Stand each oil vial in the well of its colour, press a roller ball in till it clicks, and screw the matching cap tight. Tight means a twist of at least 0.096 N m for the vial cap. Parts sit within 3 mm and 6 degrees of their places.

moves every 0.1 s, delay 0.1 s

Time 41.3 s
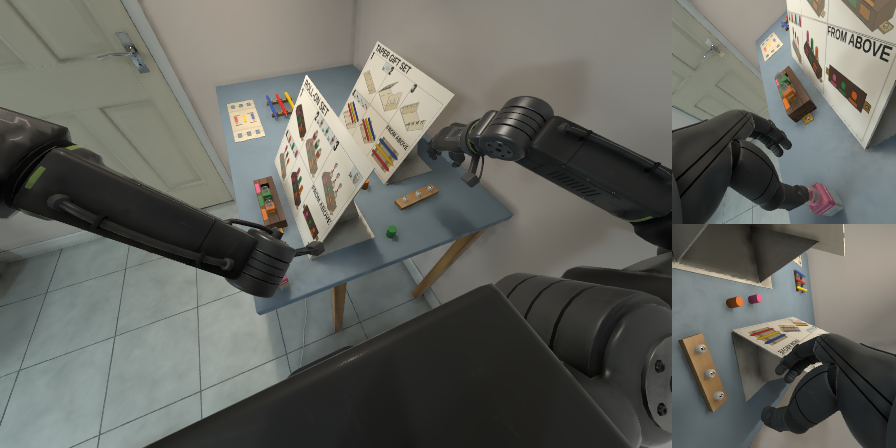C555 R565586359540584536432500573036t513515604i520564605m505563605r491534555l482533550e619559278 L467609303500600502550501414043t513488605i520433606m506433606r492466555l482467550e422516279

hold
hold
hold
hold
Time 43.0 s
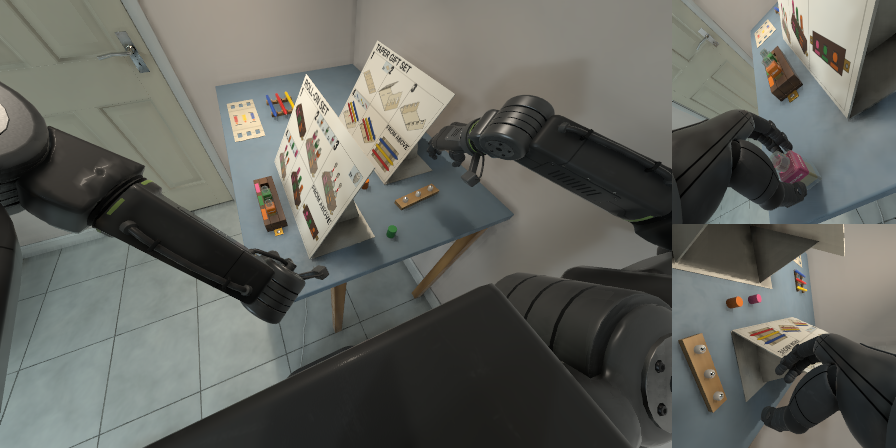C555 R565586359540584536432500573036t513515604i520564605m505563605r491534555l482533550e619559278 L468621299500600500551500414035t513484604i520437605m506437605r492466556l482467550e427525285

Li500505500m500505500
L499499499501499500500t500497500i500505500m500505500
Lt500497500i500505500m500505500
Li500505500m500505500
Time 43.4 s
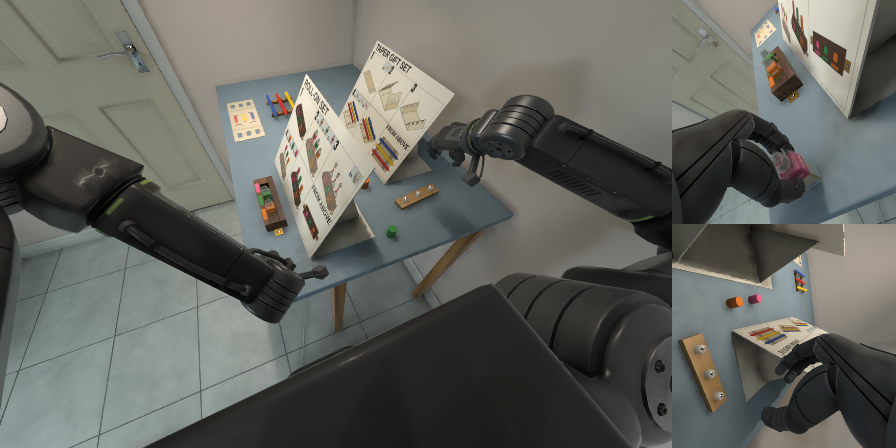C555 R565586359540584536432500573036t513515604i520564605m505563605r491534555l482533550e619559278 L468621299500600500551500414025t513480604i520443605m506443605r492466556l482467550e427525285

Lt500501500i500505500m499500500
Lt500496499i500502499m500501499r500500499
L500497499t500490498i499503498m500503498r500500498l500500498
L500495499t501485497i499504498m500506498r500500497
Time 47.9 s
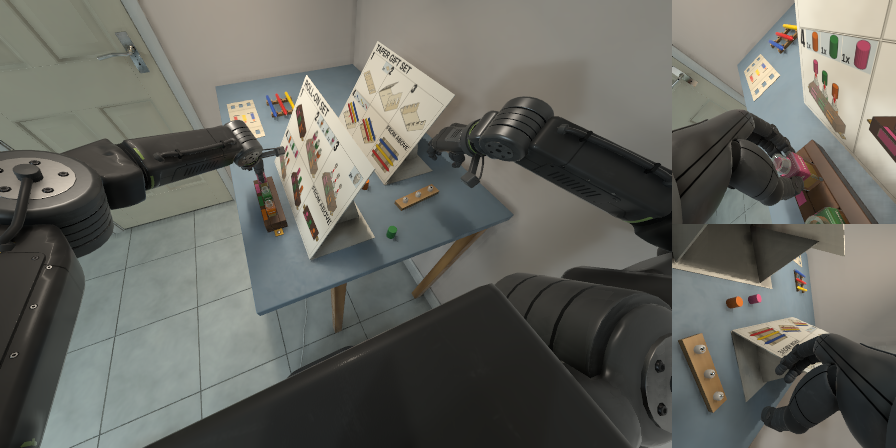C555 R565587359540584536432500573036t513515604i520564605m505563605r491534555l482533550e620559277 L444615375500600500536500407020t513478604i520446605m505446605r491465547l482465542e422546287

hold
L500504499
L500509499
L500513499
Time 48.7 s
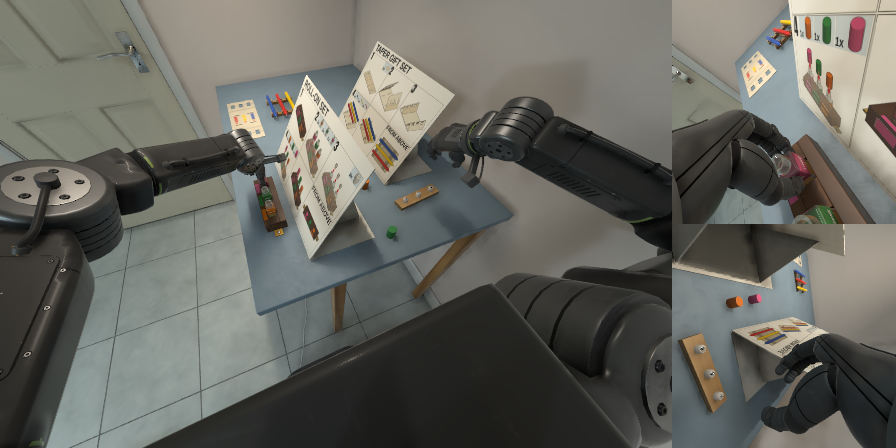C555 R565587359540584536432500573036t513515604i520564605m505563605r491534555l482533550e619559277 L444620375500600500536500407020t513478604i520446605m505446605r491465547l482465542e423549287

hold
Lt501490497i500504499m500504498r500499500
Lt500497500i500501500m500502500
Lt500501500i500499500m500499500r500501500
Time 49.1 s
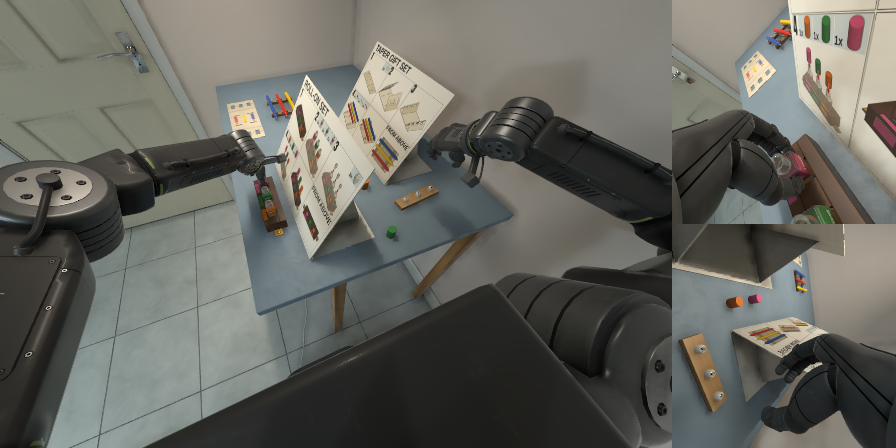C555 R565587359540584536432500573036t513515604i520564605m505563605r491534555l482533550e619559277 L444620375500600500537500407020t513478604i520446605m505446605r491464547l482465542e423550287

Lt500502500i500499500m500499500r500501500
Lt500502500i500498500m500498500
L500498499t500502500i500498500m500498500
L500489499t500505500i500494500m500493500r500500501l500500501
L500479498i500493500m500493500r500501503l501502502
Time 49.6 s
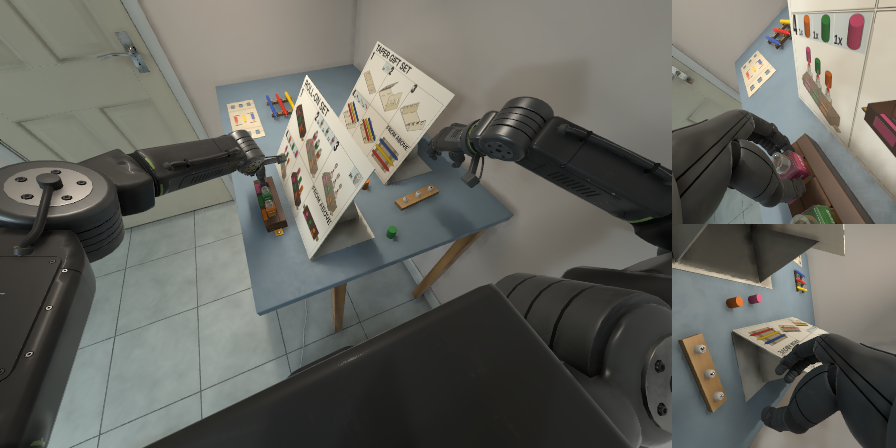C555 R565587359540584536432500573036t513515604i520564605m505563605r491534555l482533550e619559277 L444620375500600500536500407026t513481604i520443605m505443605r492465547l482465542e423550287

L499472498t500503500r500499504l500501503
L499472498r500501505l500501505
L499481498l500501504
Lr500500502l501501503
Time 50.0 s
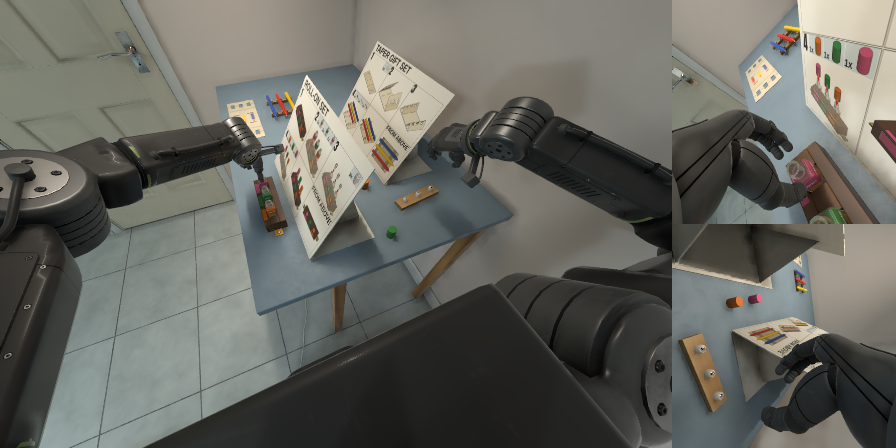C555 R565587359540584536432500573036t513515604i520564605m505563605r491534555l482533550e619559277 L444612375500600500536500407036t513485604i520437605m505437605r492466552l482466547e421546287

L500496499r500500502l501501502
hold
Lm501500500r500500502l500500501
hold
R497504499499501502500t500502500i499499500m500499500 L500496493500501500500r500500501
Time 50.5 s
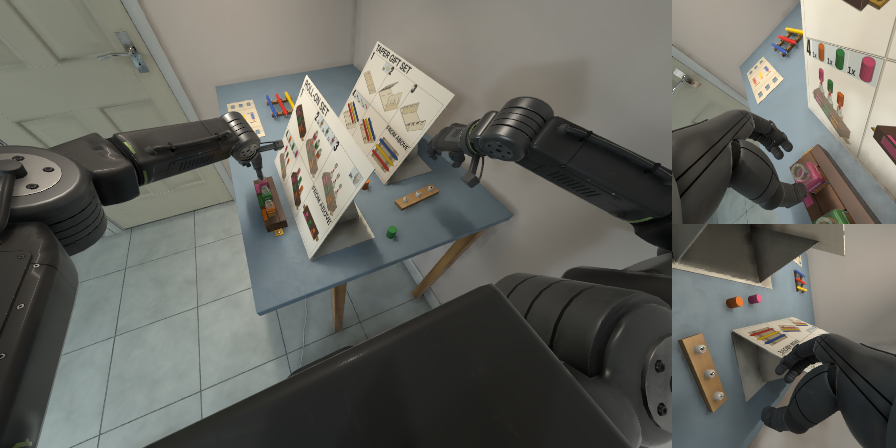C555 R565587359540584536432500573036t513515604i520564605m505563605r491534555l482533550e619559277 L444610375500600500537500407036t513485604i520437605m505437605r492466554l482468549e421544287

R492513501497503505500t500507499i499496499m500497499r500500499 L502491483500503500500
R486526504494506509500t500502500i500499500m500499500r501500500 L504487468501506500500
R482537506491509512500t500506500i500497500m500497500r500500499 L506488453501508500500e467476481
R481542507490510515500t500498501i500500501m500500501r500500501 L508492442500508500500e464476476
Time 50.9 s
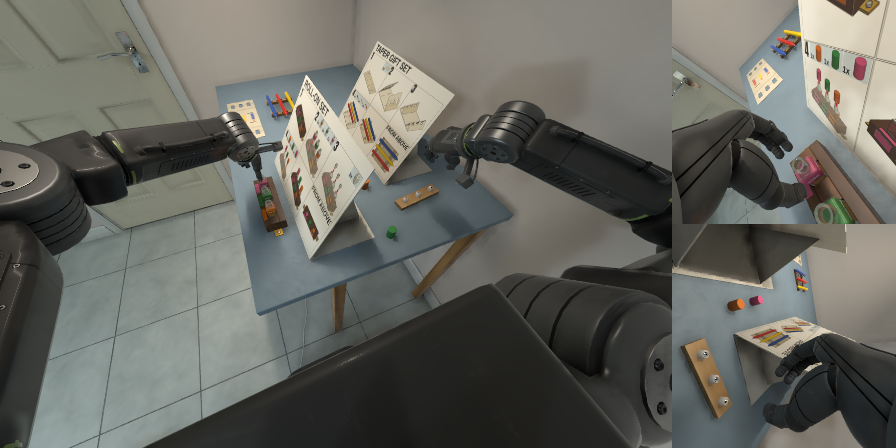C555 R563590359537587533434499575029t513519604i520561605m505562605r492534555l482533550e619558279 L444608371500600500534500406036t513485604i520437605m506437605r492466555l482468550e417541285

R485542507489512516500 L510495436499508500500e467477475
R489538506489512517500i500501500m500501500 L511496434499509499500e469482475
R491532505489512518500t500498500 L513496433499509499500e473484476
R492527504489512518500 L514498433498510499500e474488476
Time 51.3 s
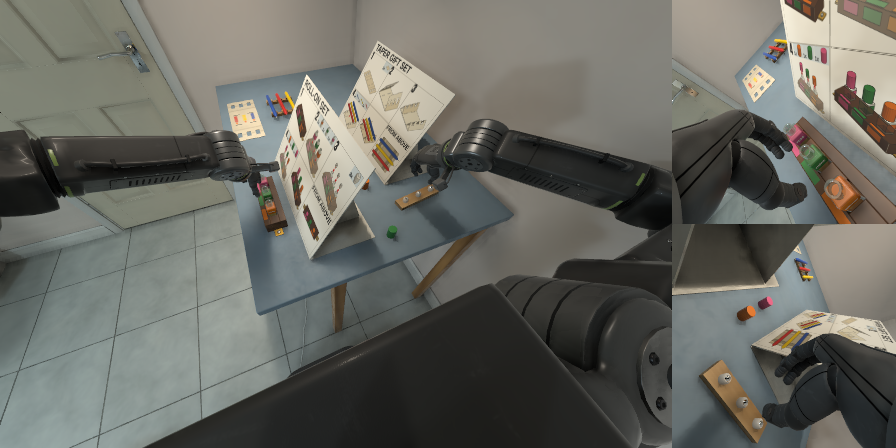C555 R558604362524595518444499583031t513518605i520561606m505561605r492534556l482533550e617554286 L448606352499600501525501403036t513485604i520437605m506437605r492466555l482468550e406533277

R492523504490512517500 L514500433498510500500e479491479
R493523503491511515500 L513505435498510500500e479496480
R494525502494509512500 L510508437499509500500e481501482
R496522500496507508500 L508509443499508499500e484503484
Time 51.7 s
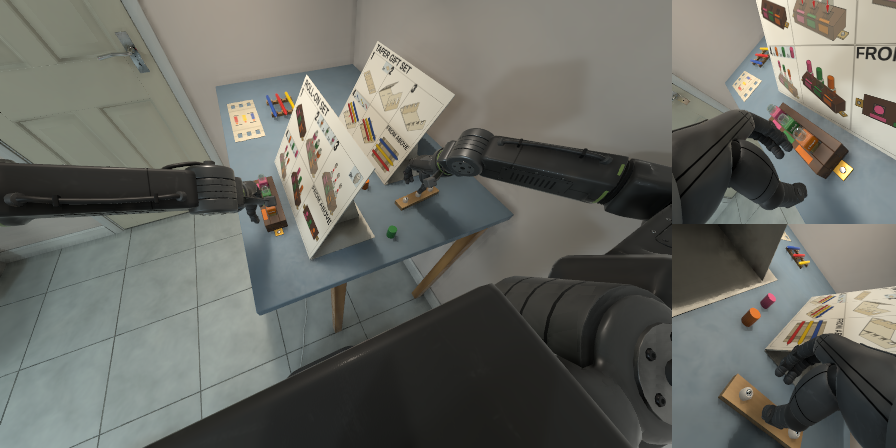C555 R555613363507600504456500590032t512517605i520562605m505562605r492534556l482533550e615552290 L452606331500600501514501401036t513485604i520437605m506437605r492466555l482468550e398530269

R497514499 L506508451499507500500
L504505465499505500500
R499501499 L502503479
hold
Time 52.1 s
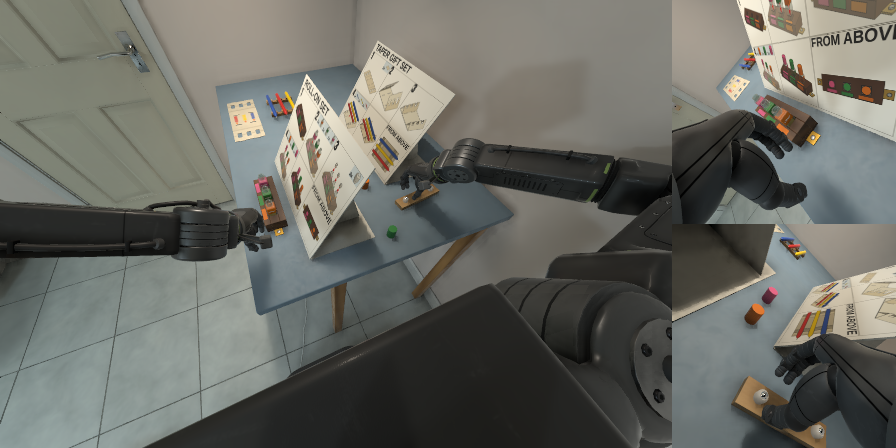C555 R553619363500600500462500592032t512517605i520562605m505562605r492534556l482533550e614551292 L455608315500600501506501400036t513485604i520437605m506437605r492466555l482468550e393531265

hold
hold
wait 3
R499498498
R498498498
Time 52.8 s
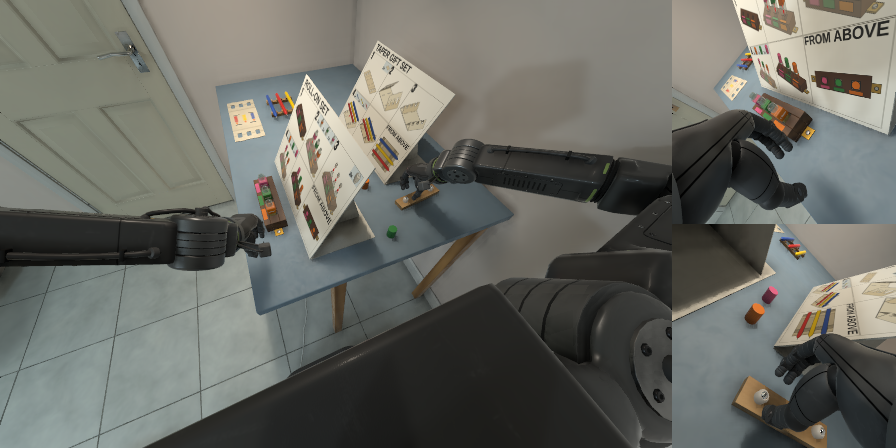C555 R553619363500600500462500592032t512517605i520562605m505562605r492534556l482533550e614551292 L455609313500600500505500400036t513485604i520437605m506437605r492466555l482468550e393531264

hold
hold
hold
R499508499t500502500i500498500m500499500
R498517500t500504500i500499500r500500499
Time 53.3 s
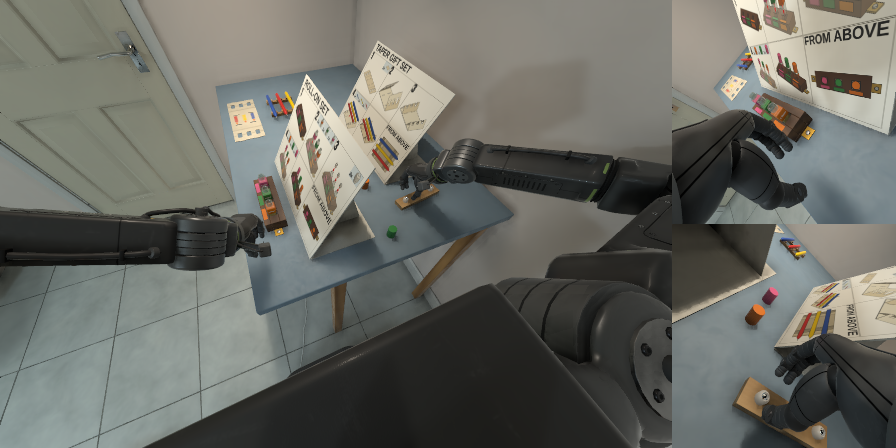C555 R553619363500600500462500592032t512517605i520562605m505562605r492534556l482533550e614551292 L455609313500600500505500400036t513485604i520437605m506437605r492466555l482468550e393531264

R498523500t501508498i500496499m500497499r500500498l500500499
R498522500t500502500i500499500m500499500r500500499l500500501
R499516499t500505499i500497500m500497500l500499500
Rt500497501i500500501m500499501r500500501l500500501
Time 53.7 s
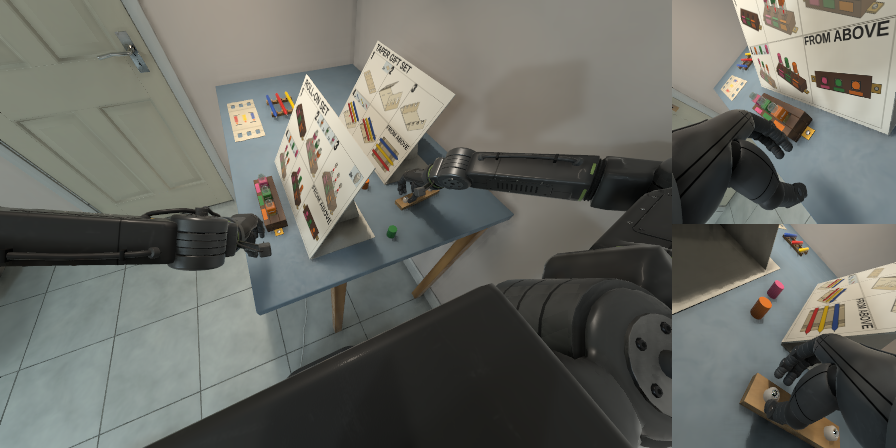C555 R553625364500600500462500592024t513523604i520559605m505559605r492534555l482533549e612551295 L455609313500600500505500400036t513485604i520437605m506437605r492466555l482468550e393531264

R500502498
hold
Rt500499500
hold
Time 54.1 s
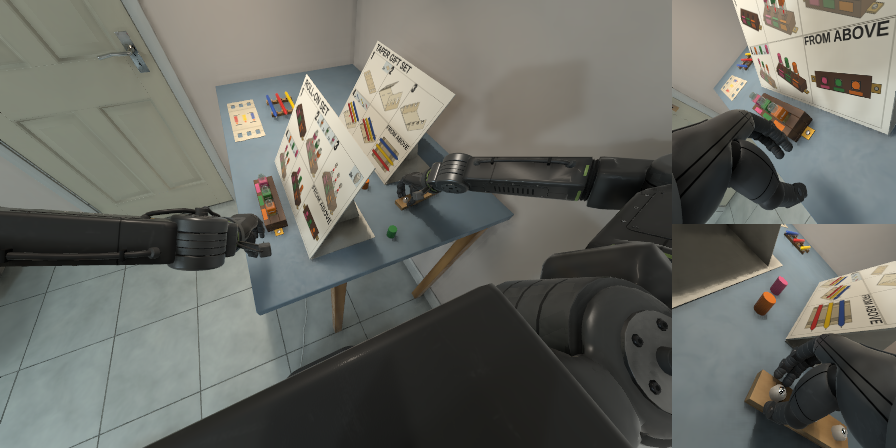C555 R553627364500600500461500592026t513520605i520559606m505559605r492534555l482533550e612551296 L455609313500600500505500400036t513485604i520437605m506437605r492466555l482468550e393531264

Rt500505500i500493500m500495500
hold
Rt500505500i500493499m500495500
Rt499500500i500497499m500495500
Rt500501500i500496499m500497500
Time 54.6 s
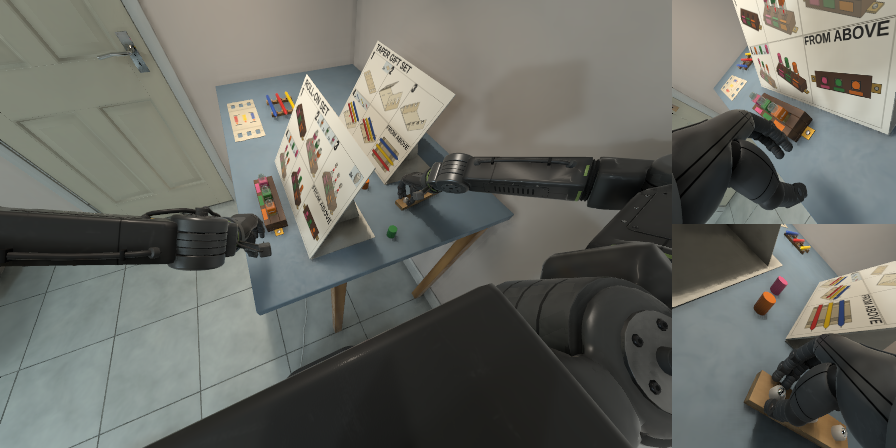C555 R553627364500600500462500592019t513523605i520555606m505554605r492534555l482533550e612551296 L455609313500600500505500400036t513485604i520437605m506437605r492466555l482468550e393531264

Rt500509498i499493498m500497499r500500499l500500499
Ri499493498r500500498l500500498
hold
R500499499r500500498l500500498
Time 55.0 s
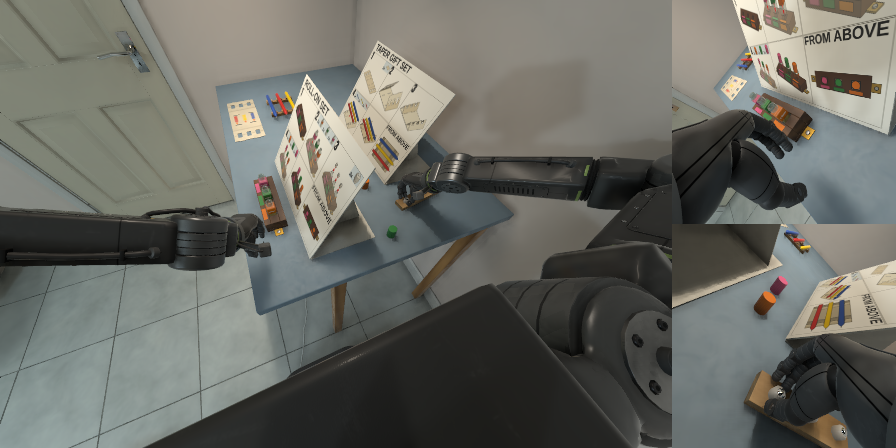C555 R553627363500600500462500592017t513523605i520555606m505550605r492534555l482533549e612551296 L455609313500600500505500400036t513485604i520437605m506437605r492466555l482468550e393531264

R500497499t500507498i499494499m500498499
R500494499t500506498i500496499m500496498r500501498l501500498
R499491499t500507498m500495498
R499488499t500509498i499495499r500501498l500501498
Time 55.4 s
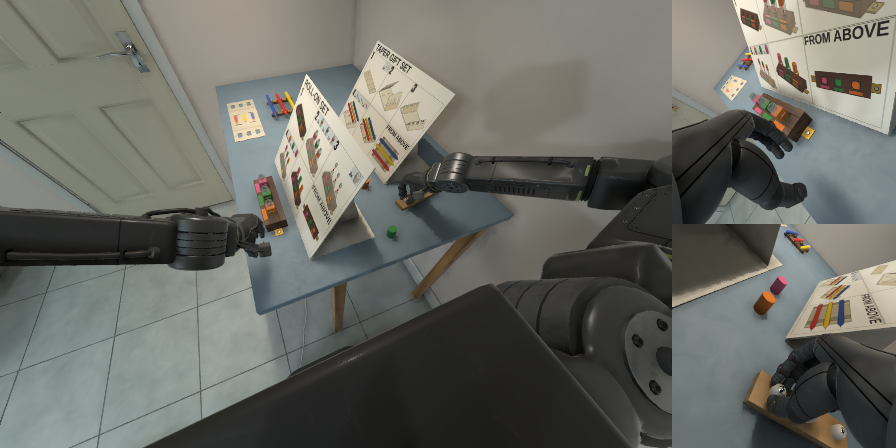C555 R553627363500600500462500592010t513528604i520549605m505551605r492534552l482533547e612551296 L455609313500600500505500400036t513485604i520437605m506437605r492466555l482468550e393531264

R499484499t501510497m500494498
R499485499t501512496i499495498r500500498
R500489499t501513496i499493498m499492497l500500499
Rt501514495r500501498
